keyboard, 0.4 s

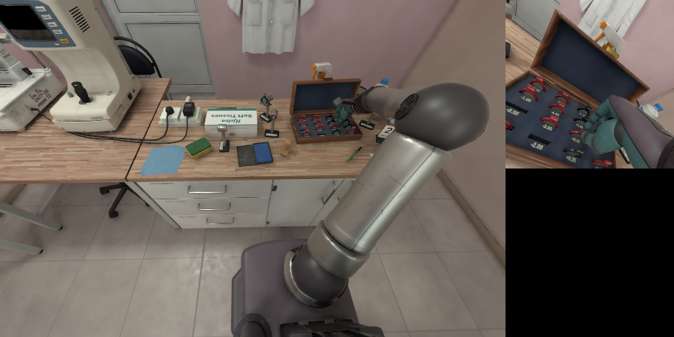R 374 535 641, -1 100 9, 3 -9 100, 0, tips 15 36 124, 16 57 126, 6 43 74, -10 40 66, -21 39 60. Base. Head -3 54. Camera 606, 0 81 58, 100 0 0

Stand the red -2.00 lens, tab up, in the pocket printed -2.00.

> f5 thumb 0 3 0 index 0 -3 0
